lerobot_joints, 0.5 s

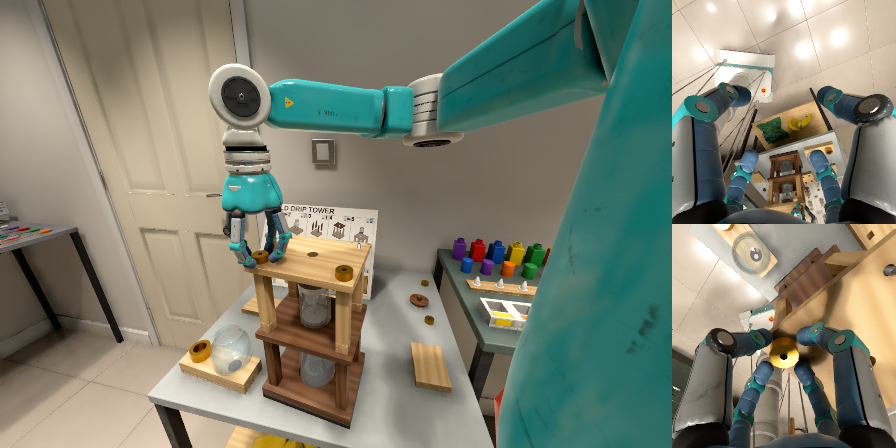R joints 62 56 -60 109 -99 92 37, 434 -237 320, 0 0 -100, -90 -43 -1, 33, tips 0 -23 123, 24 0 124, 0 23 123, -23 0 124. L joints 75 88 -41 129 -62 104 115, 307 320 527, 1 0 -100, 63 77 0, 77, tips 0 45 123, 45 0 123, 0 -46 123, -46 0 123. Torso joints 589. Base. Head -50 20. Camera 136 -71 485, 61 -72 -34, -77 -64 0
{"right_j1.pos": 62.5, "right_j2.pos": 56.3, "right_j3.pos": -59.9, "right_j4.pos": 108.5, "right_j5.pos": -99.1, "right_j6.pos": 91.7, "right_j7.pos": 36.9, "right_grip.pos": 26, "right_thumb_x.pos": 0.0, "right_thumb_y.pos": -23.0, "right_thumb_z.pos": 122.8, "right_index_x.pos": 24.2, "right_index_y.pos": 0.0, "right_index_z.pos": 123.5, "right_middle_x.pos": 0.0, "right_middle_y.pos": 23.2, "right_middle_z.pos": 122.8, "right_ring_x.pos": -23.4, "right_ring_y.pos": 0.0, "right_ring_z.pos": 123.5, "left_j1.pos": 75.1, "left_j2.pos": 88.2, "left_j3.pos": -41.3, "left_j4.pos": 128.9, "left_j5.pos": -62.4, "left_j6.pos": 103.9, "left_j7.pos": 114.8, "left_grip.pos": 61, "left_thumb_x.pos": 0.0, "left_thumb_y.pos": 45.4, "left_thumb_z.pos": 122.7, "left_index_x.pos": 45.0, "left_index_y.pos": 0.0, "left_index_z.pos": 122.7, "left_middle_x.pos": 0.0, "left_middle_y.pos": -45.5, "left_middle_z.pos": 122.8, "left_ring_x.pos": -46.0, "left_ring_y.pos": 0.0, "left_ring_z.pos": 123.3, "t1.pos": 589.4, "forward.pos": 0.0, "left.pos": 0.0, "turn_left.pos": 0.0, "pan.pos": -49.9, "tilt.pos": 19.9}

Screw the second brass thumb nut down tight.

{"right_j1.pos": 64.6, "right_j2.pos": 57.4, "right_j3.pos": -63.0, "right_j4.pos": 108.8, "right_j5.pos": -98.1, "right_j6.pos": 89.3, "right_j7.pos": -29.6, "right_grip.pos": 26, "right_thumb_x.pos": 0.0, "right_thumb_y.pos": -22.7, "right_thumb_z.pos": 122.8, "right_index_x.pos": 24.1, "right_index_y.pos": 0.0, "right_index_z.pos": 123.6, "right_middle_x.pos": 0.0, "right_middle_y.pos": 23.5, "right_middle_z.pos": 122.9, "right_ring_x.pos": -23.3, "right_ring_y.pos": 0.0, "right_ring_z.pos": 123.6, "left_j1.pos": 75.1, "left_j2.pos": 88.2, "left_j3.pos": -41.3, "left_j4.pos": 128.9, "left_j5.pos": -62.4, "left_j6.pos": 104.0, "left_j7.pos": 114.8, "left_grip.pos": 62, "left_thumb_x.pos": 0.0, "left_thumb_y.pos": 45.3, "left_thumb_z.pos": 122.7, "left_index_x.pos": 45.3, "left_index_y.pos": 0.0, "left_index_z.pos": 122.5, "left_middle_x.pos": 0.0, "left_middle_y.pos": -46.1, "left_middle_z.pos": 122.7, "left_ring_x.pos": -46.0, "left_ring_y.pos": 0.0, "left_ring_z.pos": 123.4, "t1.pos": 589.5, "forward.pos": 0.2, "left.pos": 0.0, "turn_left.pos": 0.0, "pan.pos": -49.9, "tilt.pos": 20.0}
